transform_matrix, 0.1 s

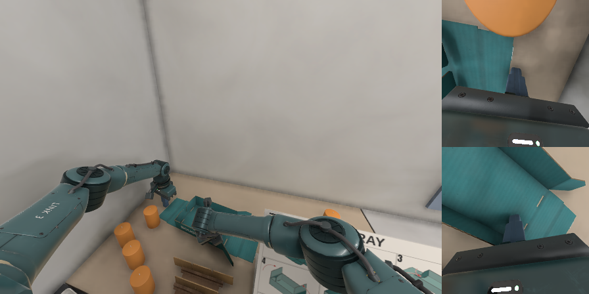R 495 144 866, 44 -6 -90, 53 -78 32, 0. L 576 430 863, 2 6 -100, 24 97 6, 0. Base. Head 16 27. Camera 115 25 1446, 86 25 -45, 28 -96 0
right matrix: 0.721 0.534 0.441 0.495 0.620 -0.782 -0.065 0.144 0.310 0.320 -0.895 0.866; gripper: 0.000
left matrix: -0.972 0.236 0.021 0.576 0.236 0.970 0.060 0.430 -0.006 0.064 -0.998 0.863; gripper: 0.000
base: 0.000 0.000 0.000
head: 0.284 0.472

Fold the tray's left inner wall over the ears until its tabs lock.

right matrix: 0.728 0.539 0.424 0.494 0.620 -0.781 -0.073 0.142 0.292 0.316 -0.903 0.854
left matrix: -0.971 0.238 0.021 0.576 0.239 0.970 0.052 0.423 -0.007 0.056 -0.998 0.861
